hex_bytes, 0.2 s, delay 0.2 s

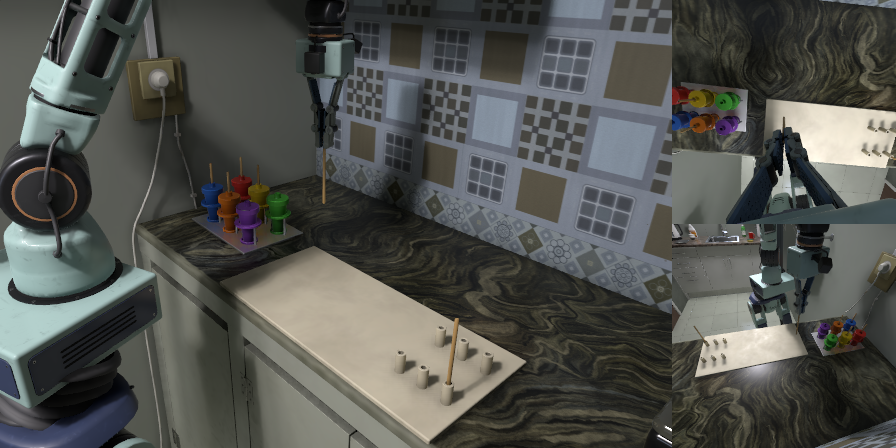R -18 275 1010, 0 100 0, 89 0 -46, 4. Base. Camera 560, 1 42 91, 100 -2 0

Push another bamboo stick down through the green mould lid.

9075F5827800800800FFE800800800
